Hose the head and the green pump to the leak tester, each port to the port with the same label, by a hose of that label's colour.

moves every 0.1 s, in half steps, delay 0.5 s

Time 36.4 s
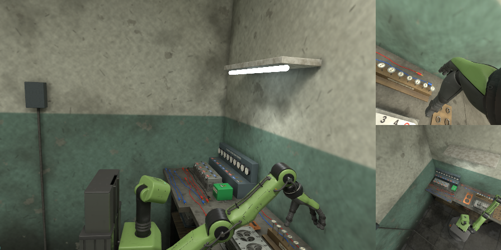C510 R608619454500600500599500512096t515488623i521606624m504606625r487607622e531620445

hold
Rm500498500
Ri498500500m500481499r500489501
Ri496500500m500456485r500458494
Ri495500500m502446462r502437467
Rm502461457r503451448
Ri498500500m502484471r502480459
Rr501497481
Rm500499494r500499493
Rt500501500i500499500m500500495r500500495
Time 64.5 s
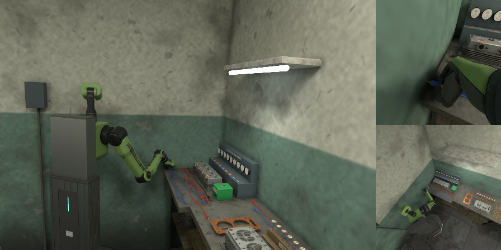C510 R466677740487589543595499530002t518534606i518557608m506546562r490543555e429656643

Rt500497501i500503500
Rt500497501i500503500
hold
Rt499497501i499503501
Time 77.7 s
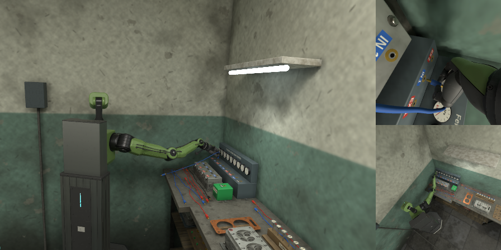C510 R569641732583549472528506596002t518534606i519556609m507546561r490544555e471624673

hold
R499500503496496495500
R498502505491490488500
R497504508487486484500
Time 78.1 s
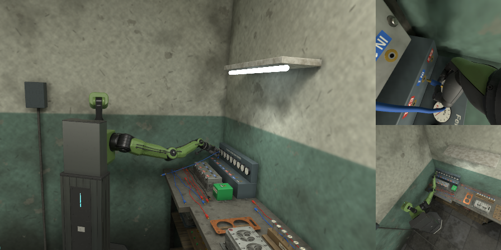C510 R569641732583549472528506596001t518534606i518556609m507545562r490544555e471624673

R497504508487486484500
R498504505490490487500
R499508503495494493500
R498508501
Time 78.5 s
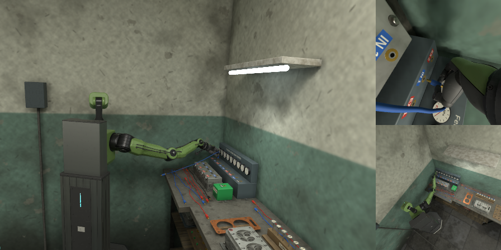C510 R569641733585545474525508596001t518534606i518556609m507545562r490543555e471625673

R498508501
hold
hold
R498502501
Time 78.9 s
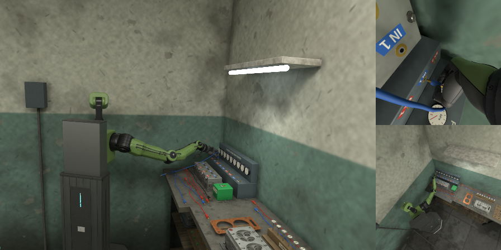C510 R569641734591535478519513597001t518534606i518556609m507545562r490543555e470628670

hold
hold
hold
R497502499
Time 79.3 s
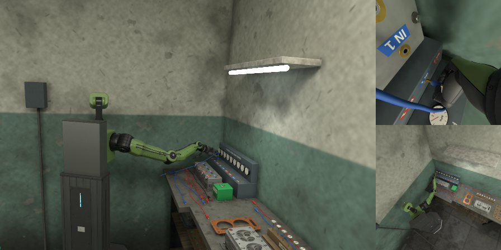C510 R569642734591535478519513597001t518534606i518556609m507545562r490543555e470629670

R495504498
R492504497t502516491i504483489m500500501
R492504497501502502500t502518490i504481487
R497506497504504505500t502521488i505479485
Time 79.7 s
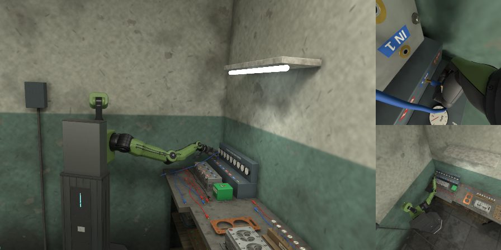C510 R568642734591535478519513597001t518534606i518556609m507545562r490543555e470629670

R499502498509506507500t502518489i504481487
R499500498512508508500t503521488i505479485
R499500498514508509500t503523486i505477483
R501502497514508509500t503525483i506475480
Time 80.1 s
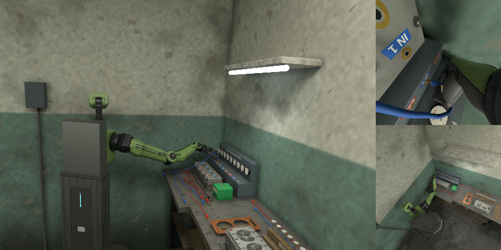C510 R567643733591536477519513597001t518534606i518556609m507545563r490543555e470630669

R499502498512508508500t504526482i507474479
R500502500507506506500i506474479
R498504501
hold
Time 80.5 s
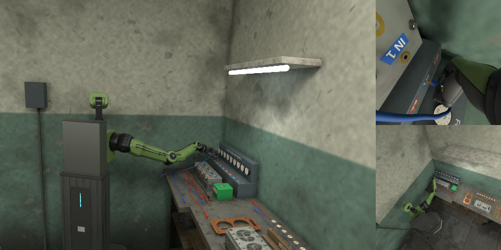C510 R567643733587542476524506597001t517535606i518556609m507545563r490543555e471630669

hold
hold
R499506503500502506500t504527480i507472476
R501512502504506509500
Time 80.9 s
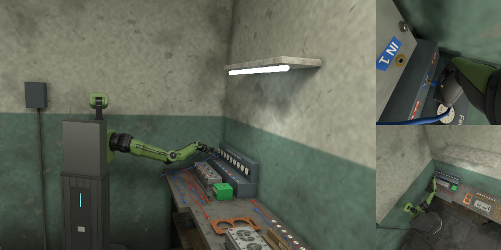C510 R567644732585547475528501596001t517535606i518557609m507545563r490543555e471629670

R498514501506504509500
R496518500507502502500
R497520499508500499500
R497520499508500499500
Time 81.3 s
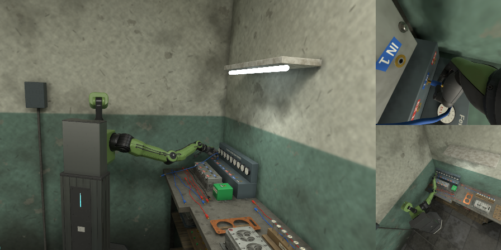C510 R567644732584548475528501596001t517535606i518557609m507545563r490543555e471628670

R497522499508500499500
R499524498
R502522499503500501500
hold
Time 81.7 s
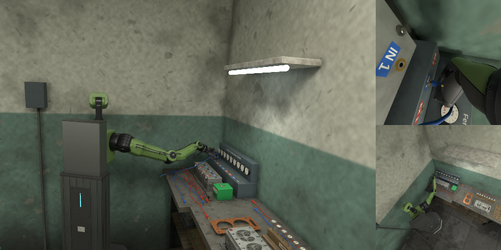C510 R567645732583551476530496595001t516536606i518557609m507545563r490543555e471629669

hold
hold
R501526497502498499500
R501530497508498499500
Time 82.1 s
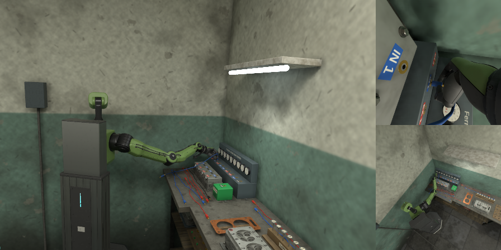C510 R567646732583551478530491595000t514536606i518557609m507545563r490543555e471631667

R500532496513498499500
R499532496513498499500
R499534496506498500500
R501530497
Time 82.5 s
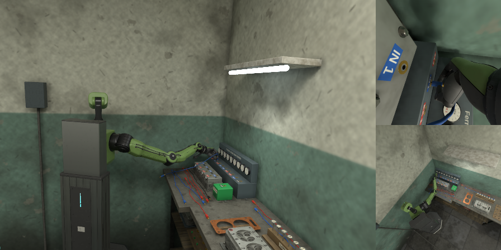C510 R567646732584551479530489595000t514536606i518558609m507545563r490543555e471631667

R504526500489502504500
R509526501481502505500
hold
R506526498496500501500
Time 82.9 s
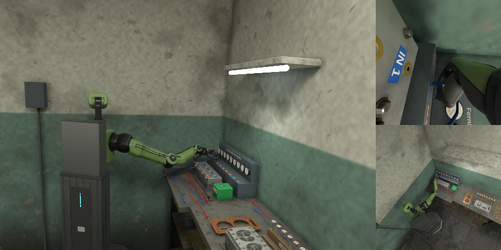C510 R567647732585550485528480594000t512537605i518558610m507545563r490543555e472634662

R505528496501500502500
hold
hold
R504518500489502504500
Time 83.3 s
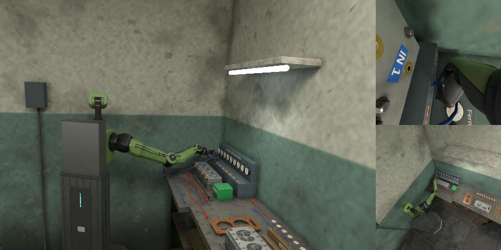C510 R567647732584550481529487595000t513537605i518558609m507545563r490543555e471632666

R504510505479502506500
R504504505477500507500
R502498506479500506500
R501496504487500505500
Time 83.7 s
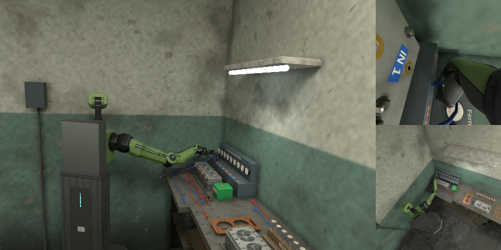C510 R567647732584550482529485595000t512537605i518558609m507545563r490543555e471632665

R501494502
R499494503
hold
hold
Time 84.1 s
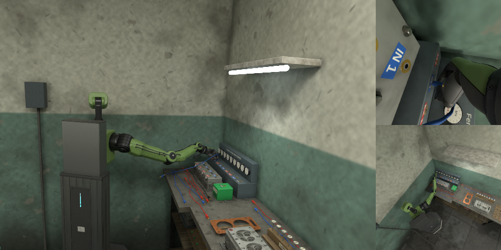C510 R567647732582551475530499595000t515536606i518558609m507545563r490543555e470629671

Rt502515491i503483490
Rt499500500i500499500
Rt500499500i500502500
Rt500498499i499503499
Rt500497499i499504499
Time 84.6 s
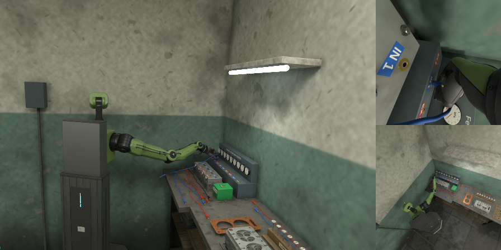C510 R567647732581552474530502595001t516536606i518557609m507545563r490543555e470628672

Rt500493499i499508499m500499503r500499503
Rt500491501i499508500m500499507r500498506
Rt501495500m500498507r500497506
Rt501500500i500502500m500500506r500499506
Ri500500499m500500504r500500504
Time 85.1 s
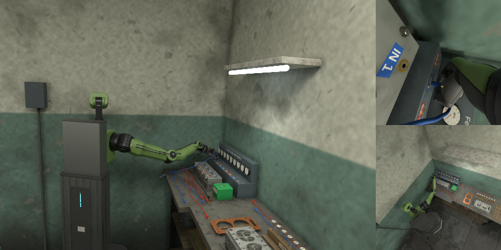C510 R567646733581552474530501595005t516532607i518560609m507545563r490543555e470628672

R497498499m500500503r500500503
R493494498r500500502
R484486502
R472476507
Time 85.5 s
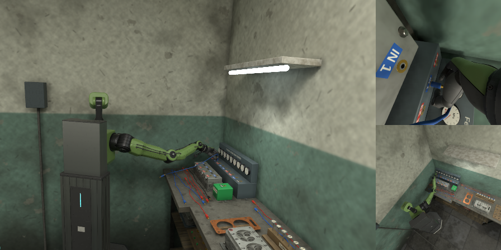C510 R567646733582552474530501595016t516524607i517568608m507543570r490540562e470628672

R464466506499500498500
R460454501499500496500
R447454491496498491500
R425466478493494483500
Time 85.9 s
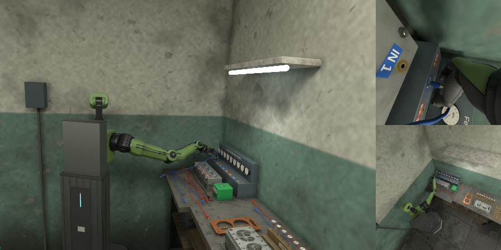C510 R566645733581552473530501595014t517526607i517568608m507543574r490540566e470628671

R407482470489490478500
R393502474489480477500
R383520486487470477500
R376540497484462481500
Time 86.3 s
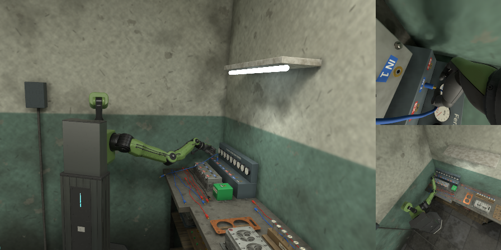C510 R559637733583549473530501595014t517526607i517568608m507543574r490540566e471632666

R377548504483458485500
R378554507483454490500
R379558509484452491500
R380560507484450493500
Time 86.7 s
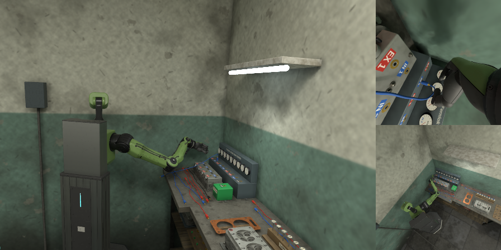C510 R540635729592534480520504598014t517526607i517568608m507543574r490540566e474637646

R381560504485448495500
R382560501487448499500
R382562500490448502500
R382560495493450505500
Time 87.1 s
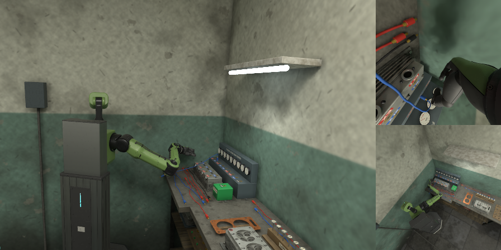C510 R515643730597523505491515599014t517526607i517568608m507543574r490540566e475635631

R383556488496452510500
R388550482500452515500
R393546480501454519500e496492467
R399542478503460523500e497496471
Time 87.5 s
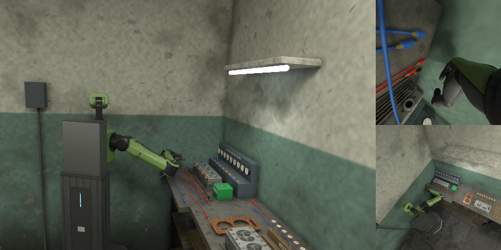C510 R491654733590522537458525588014t517526607i517568608m507543574r490540566e475635623

R406540475503464525500
R414530474505468528500
R421526469506472532500
R425522467506476536500
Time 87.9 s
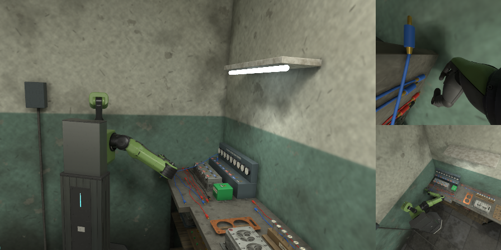C510 R467665731572529564430522568014t517526607i517568608m507543574r490540566e472635615

R430520465505478539500
R436516463505480541500
R441512461504484543500
R445510459504486548500
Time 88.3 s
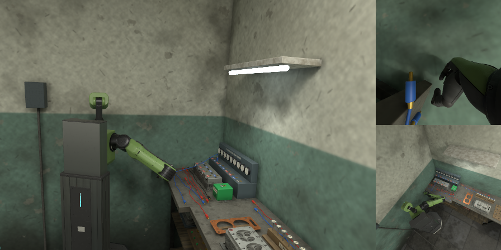C510 R447673726548537579414506550014t517526607i517568608m507543574r490540566e470637610

R451508457503486551500
R454506454501488556500
R456502449498490561500
R461500445497490563500
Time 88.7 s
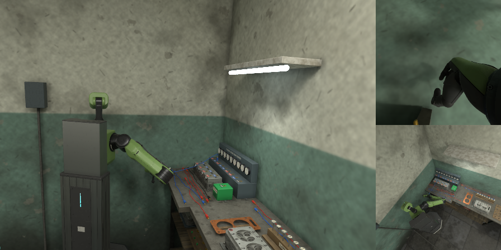C510 R432677719525544586409479536014t517526607i517568608m507543574r490540566e466639603

R466498442498490565500
R473498442496490566500
R477496442495490564500
R483496453496492551500
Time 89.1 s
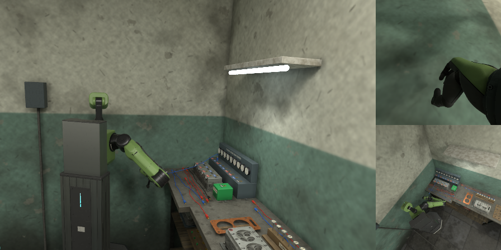C510 R420679710500547588420446529014t517526607i517568608m507543574r490540566e460642596

R490496470496494534500
R494498485498496516500
hold
R500500500
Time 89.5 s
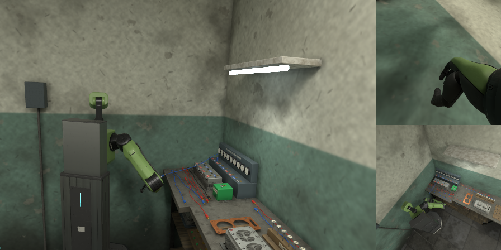C510 R413678698473543586451417526014t517526607i517568608m507543574r490540566e451646588

R501500502500500500500
hold
hold
R500496500
